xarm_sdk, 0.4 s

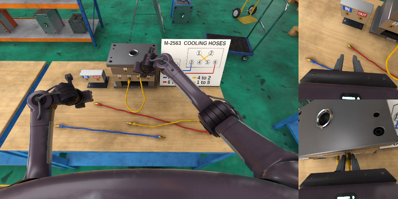R 699 52 990, 51 26 -82, -1 -95 -31, 17. L 515 331 976, 44 11 -89, 25 -97 1, 28. Base. Head 0 56. Camera 129 2 1568, 55 0 -83, 0 -100 0
right.set_servo_cartesian([699.4, 51.8, 990.4, -159.6, -29.1, -10.6])
right.set_gripper_position(129)
left.set_servo_cartesian([515.4, 331.1, 976.1, 179.7, -27.3, 14.7])
left.set_gripper_position(216)
base.move(0.0, 0.0, 0.0)
head.move(0.1, 56.1)

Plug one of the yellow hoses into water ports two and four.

right.set_servo_cartesian([697.2, 51.6, 990.5, -159.5, -29.0, -10.7])
right.set_gripper_position(263)
left.set_servo_cartesian([515.3, 331.2, 976.3, 179.7, -27.4, 14.7])
left.set_gripper_position(245)
base.move(-0.1, 0.0, 0.0)
